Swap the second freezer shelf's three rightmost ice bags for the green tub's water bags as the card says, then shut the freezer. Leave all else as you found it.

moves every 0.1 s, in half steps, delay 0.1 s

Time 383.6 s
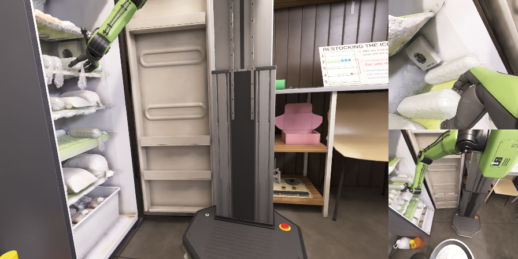C511 R365469508408537510513504599057t515510625i521583625m504583626r489544613e442398505

hold
Rt501503500i500498500m500499500
Rt501509501i501497501m499497501r500499500
Rt500508501
Rt500508501i501498501r501498500
Rt501509500i500497501m500497501
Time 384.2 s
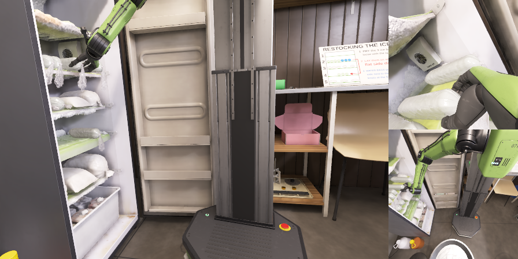C511 R365469507408537510513504599047t515518626i522580626m503580627r489543613e442398505

Rt500510499i500497500m500497500r500499499
Rt499510499i500496500m500496500
Rt499510499i500495500m500496500r500501499
Rt499510499m500496500
R501500504t499510499i499496500m500496500r500502500
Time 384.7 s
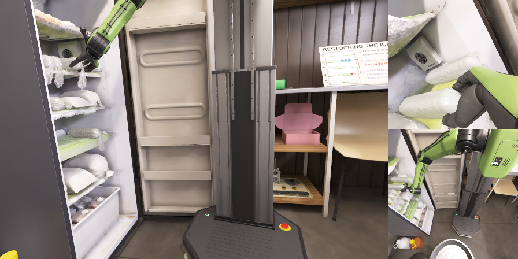C511 R364469507408537510513504599038t515521626i522576627m503574627r489545612e442398505

Ri499495500m500496500
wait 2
R499498504
hold
R499496504502500501500
R499494504
R497492505
R497492505502498501500
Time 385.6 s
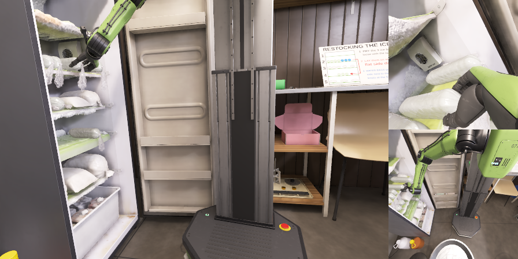C511 R364469507408537510513504599038t513521626i521575627m503573627r489545612e442398505

R497490505
R497488505505500503500
Rt501510499
R495486506
hold
